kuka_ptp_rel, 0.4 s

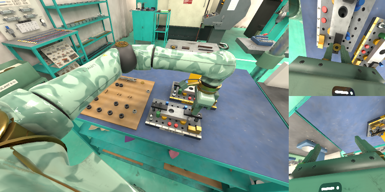R joints 133 63 -116 116 -121 82 -149, 533 -305 1059, 48 0 -87, 0 100 1, 110. L joints 101 11 -92 83 126 -108 31, 511 10 956, 0 0 -100, 96 26 0, 25. Torso joints 286. Base. Camera 156 43 1323, 59 38 -71, 54 -84 0

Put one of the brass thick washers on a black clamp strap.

L: PTP_REL {A1 -1.52, A2 0.02, A3 -0.29, A4 -0.02, A5 -1.93, A6 1.08, A7 -0.52}
L: GRIP(0.0)
